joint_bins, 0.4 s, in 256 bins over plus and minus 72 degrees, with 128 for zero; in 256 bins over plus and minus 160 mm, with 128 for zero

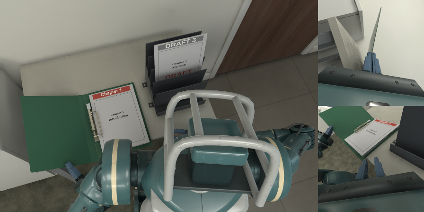R joints 39 48 -98 131 -6 -28 -133, 255 19 82, 29 82 -50, 94 -33 -1, 20. L joints -55 37 -21 98 -102 -96 27, 132 449 61, 72 65 24, 15 -49 86, 1. Torso joints 402. Base. Camera -75 139 1235, 37 -5 -93, -2 -100 5

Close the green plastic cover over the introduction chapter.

128 128 128 128 128 128 128 46 127 128 129 131 106 124 85 0 128 128 128 128
